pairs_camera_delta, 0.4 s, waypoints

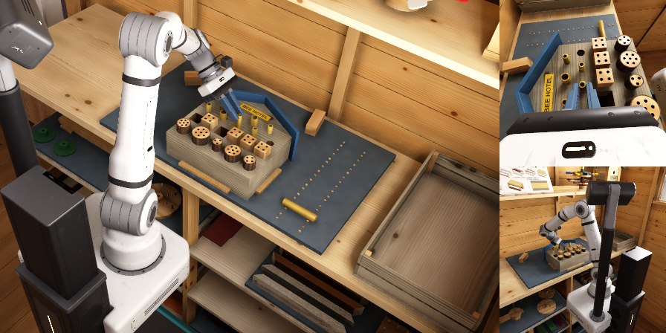R -36 -146 1581, 52 82 25, -57 55 -61, 13. Base. Camera 2049, 9 -70 -71

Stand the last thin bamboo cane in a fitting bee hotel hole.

position x=-2 y=+13 z=+13 rotation rx=+0.1 ry=-0.1 rz=+0.1 grip=-13 | base forward=+0 left=+0 turn_left=+0.0
